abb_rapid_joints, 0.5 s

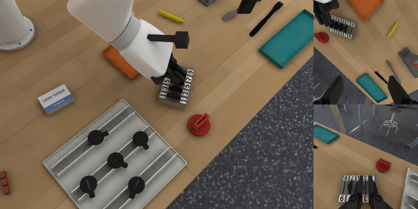R joints 18 7 13 137 161 15 -168, 480 -73 104, 60 48 -64, 63 -78 0, 11. L joints 33 -7 -6 127 1 59 -96, 445 129 219, 1 -4 -100, -84 54 -3, 89. Camera 711 -358 668, -30 31 -90, 60 79 7
T_ROB_R: MoveAbsJ [18.2,7.1,13.2,137.4,161.3,14.6,-167.9], vmax, fine, tool0;
T_ROB_R: g_MoveTo 10.7;
T_ROB_L: MoveAbsJ [33.0,-7.1,-6.0,126.6,1.2,59.1,-96.4], vmax, fine, tool0;
T_ROB_L: g_MoveTo 89.0;

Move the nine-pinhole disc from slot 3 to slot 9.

T_ROB_R: MoveAbsJ [20.2,10.4,10.7,137.0,163.6,17.5,-170.9], vmax, fine, tool0;
